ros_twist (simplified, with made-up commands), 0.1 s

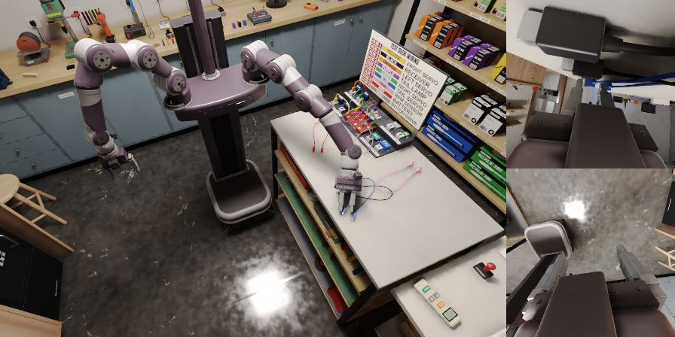R 238 -499 120, 0 0 -100, 0 -100 0, 94. L 713 289 23, 67 -41 -62, 52 85 -1, 30. Base. Camera 1115 -183 978, -61 17 -78, 36 93 -8

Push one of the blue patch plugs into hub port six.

right_twist: {linear: {x: 0.000, y: 0.000, z: 0.000}, angular: {x: 0.00, y: 0.00, z: 0.00}}
right_gripper: {position: 0.094}
left_twist: {linear: {x: -0.006, y: 0.004, z: -0.024}, angular: {x: 0.00, y: 0.00, z: 0.00}}
left_gripper: {position: 0.030}
cmd_vel: {linear: {x: 0.000, y: 0.000}, angular: {z: 0.00}}
